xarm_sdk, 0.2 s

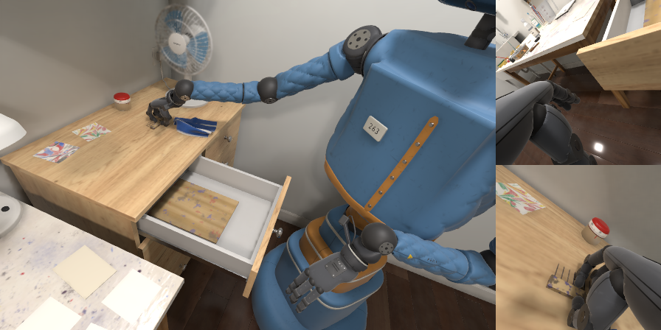R 587 -631 802, 6 -9 -99, 57 -82 10, 5, tips 17 30 107, 25 59 109, 6 44 70, -13 40 62. L 337 132 739, 0 0 -100, -100 0 0, 96, tips 17 13 122, 29 -106 123, 6 -107 125, -18 -107 121. Camera 702 289 1366, -41 -66 -63, -90 41 16
right.set_servo_cartesian([586.9, -630.7, 802.0, 174.0, 0.1, 35.0])
right.set_gripper_position(45)
right.move_thumb(17.3, 29.7, 107.2)
right.move_index(25.0, 58.6, 108.7)
right.move_middle(5.6, 44.0, 70.2)
right.move_ring(-13.2, 40.5, 62.1)
left.set_servo_cartesian([336.7, 132.3, 739.1, 179.9, 0.1, -90.0])
left.set_gripper_position(850)
left.move_thumb(16.9, 12.6, 122.0)
left.move_index(29.1, -106.0, 123.5)
left.move_middle(5.6, -106.9, 124.6)
left.move_ring(-18.0, -107.0, 121.0)

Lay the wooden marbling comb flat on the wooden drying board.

right.set_servo_cartesian([586.6, -629.2, 813.8, 174.1, 0.1, 35.0])
right.set_gripper_position(0)
right.move_thumb(18.3, 34.7, 105.7)
right.move_index(25.0, 53.6, 106.6)
right.move_middle(5.6, 44.0, 67.2)
right.move_ring(-13.2, 41.5, 60.1)
left.set_servo_cartesian([337.0, 132.1, 738.9, 180.0, 0.1, -90.0])
